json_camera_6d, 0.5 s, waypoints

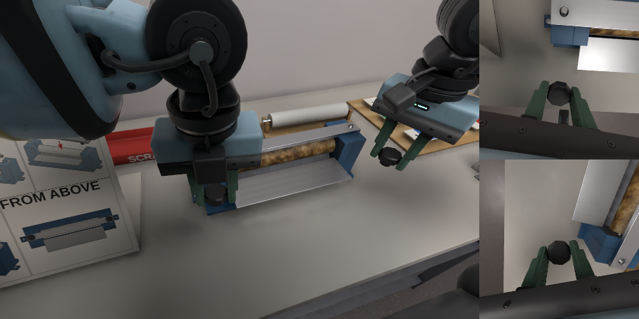R 255 -7 382, 0 70 71, -68 -52 52, 32. L -34 50 320, 0 71 71, 99 -9 9, 32. Base. Head -16 45. Camera 390, 0 -71 -70
{"right": {"position": [0.255, -0.007, 0.382], "rotation": [-0.735, 0.483, -0.475, -0.678, -0.524, 0.516], "gripper": 0.032}, "left": {"position": [-0.034, 0.050, 0.320], "rotation": [-0.129, -0.700, 0.703, 0.992, -0.093, 0.089], "gripper": 0.032}, "base": [0.000, 0.000, 0.000], "head": [-0.288, 0.781]}

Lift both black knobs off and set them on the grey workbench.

{"right": {"position": [0.265, 0.062, 0.404], "rotation": [-0.908, 0.296, -0.297, -0.419, -0.646, 0.638], "gripper": 0.022}, "left": {"position": [-0.023, 0.115, 0.339], "rotation": [0.224, -0.690, 0.689, 0.975, 0.156, -0.161], "gripper": 0.022}, "base": [0.000, 0.000, 0.000], "head": [-0.287, 0.780]}
